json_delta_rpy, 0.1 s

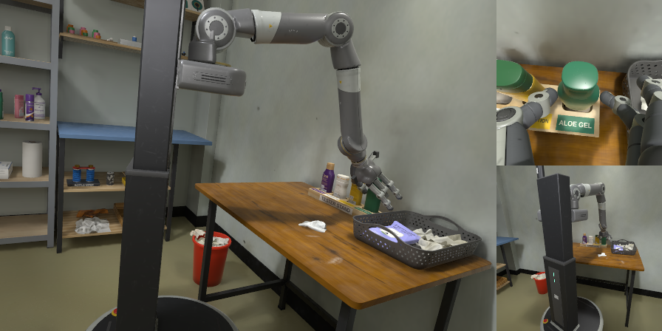R 778 75 860, 64 25 -73, 36 -93 0, 66, tips 0 -46 175, 30 95 176, 0 43 178, -30 95 177. Base. Camera -46 -1096 1162, 23 95 -19, 97 -21 13

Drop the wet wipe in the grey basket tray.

{"arm": {"position": {"x": -8.6, "y": -3.7, "z": 9.3}, "index": {"index_x": 0.0, "index_y": 8.6, "index_z": -4.5}, "middle": {"middle_x": 0.0, "middle_y": 1.0, "middle_z": -0.2}, "ring": {"ring_x": 0.0, "ring_y": 8.6, "ring_z": -4.6}}}
